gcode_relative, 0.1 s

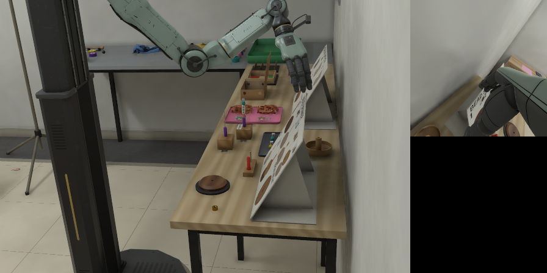R 707 60 1111, 17 4 -99, 21 -98 0, 115, tips 19 -13 148, 27 125 149, 5 126 150, -16 126 145. Camera 667 -1636 1621, -17 91 -39, 99 15 -6

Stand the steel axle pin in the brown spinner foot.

M100 (middle) 0.0 -2.0 0.0
